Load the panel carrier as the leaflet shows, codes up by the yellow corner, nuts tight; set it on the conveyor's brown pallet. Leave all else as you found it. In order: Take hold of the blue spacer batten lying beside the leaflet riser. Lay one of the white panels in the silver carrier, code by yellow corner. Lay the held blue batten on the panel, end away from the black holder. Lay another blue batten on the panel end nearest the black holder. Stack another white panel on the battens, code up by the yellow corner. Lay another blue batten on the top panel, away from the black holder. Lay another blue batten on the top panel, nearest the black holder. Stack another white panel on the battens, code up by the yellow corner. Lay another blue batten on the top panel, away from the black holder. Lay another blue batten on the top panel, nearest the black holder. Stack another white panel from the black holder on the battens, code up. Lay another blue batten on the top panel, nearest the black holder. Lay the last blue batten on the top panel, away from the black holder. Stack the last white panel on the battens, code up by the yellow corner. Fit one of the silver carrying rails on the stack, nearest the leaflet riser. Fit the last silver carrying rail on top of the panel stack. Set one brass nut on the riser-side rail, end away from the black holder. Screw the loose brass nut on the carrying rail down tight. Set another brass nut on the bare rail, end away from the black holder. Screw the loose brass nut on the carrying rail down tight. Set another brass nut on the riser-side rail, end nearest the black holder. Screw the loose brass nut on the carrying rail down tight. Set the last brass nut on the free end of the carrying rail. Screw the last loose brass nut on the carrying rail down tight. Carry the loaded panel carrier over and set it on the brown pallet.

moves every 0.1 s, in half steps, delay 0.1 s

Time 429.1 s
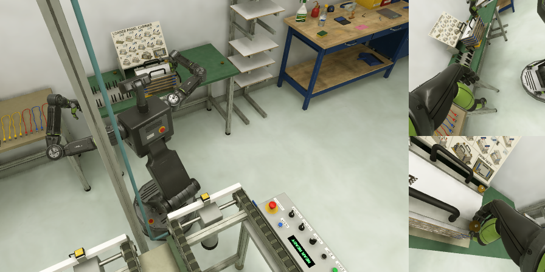C547 R429859770500600501490499600025t515523624i521565625m504563626r487555622l472560609e486815692 L301824602500600500460500408050t515485624i521421625m504421625r487420621l472419610e286828528

Rt503532489i499482495m501492496
Rt505543479i499477491m501488493r500504500
R501496497t503535486i499481493m500489495
Ri499480493m501486495r500498500l500498500
R502496499500508500500t503538482i499476490m501484493
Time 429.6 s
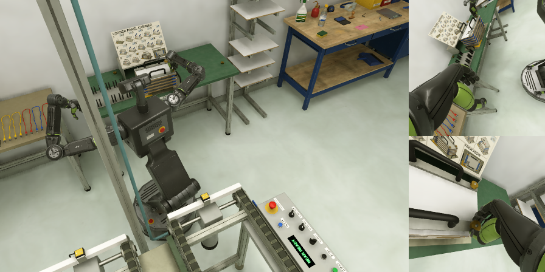C547 R428859770500600500499500600019t517528623i521562625m503563625r487558622l472560609e486814693 L301823602500600500460500408050t515485624i521421625m504421625r487420621l472419610e286828528

R501498497500546500500t502537483
R499498498500580500500t501530488i498481493m501487494
R499498498500560500500t502528489i496484493
R500498496500522500500t504531488i497483493m501485494
Rt506530489m500485494
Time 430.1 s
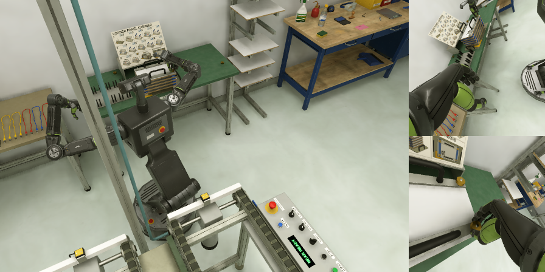C547 R428859771500600501539499592019t513528623i521560625m504564626r487556621l473558609e478812697 L301824602500600500460500408050t515485624i521421625m504421625r487420621l472419610e286828528

Rt506532487i499481492m500484493
R502498495500508500500t507538482i498478490m500482492
R501498497498546501500t507540481i498477490
R499498498498580501500t507542479i496475489m502479491r500499500l500498500e425480527
R497498497500562500500r500497500l500497500
